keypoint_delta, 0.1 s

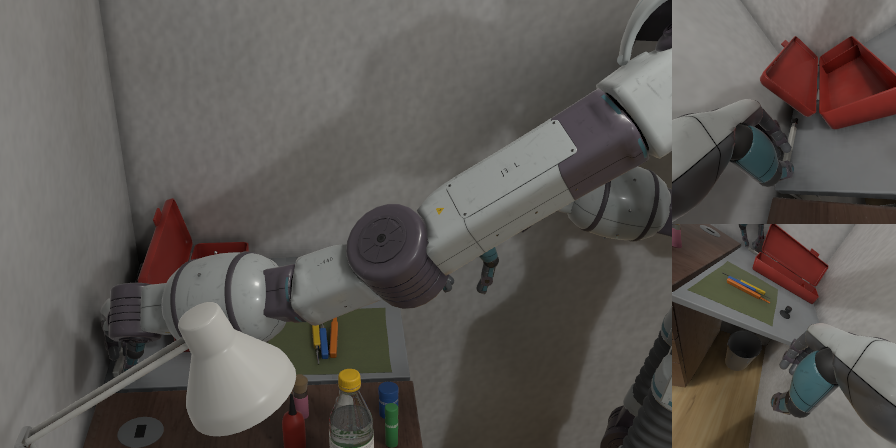R 217 1009 1628, 0 100 0, -97 0 26, 46, tips 21 25 153, 30 92 154, 6 91 154. L -411 1003 1407, -19 97 18, 41 24 -88, 16, tips 22 -39 153, 30 -75 155, 6 -75 155. Base. Camera 1043, -2 47 88, 100 4 0

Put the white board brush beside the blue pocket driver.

R500500500496501501505500499t500500500i500500500m500500500 L495512505498499501501501494t500498500i500499500m501500500 B500500500
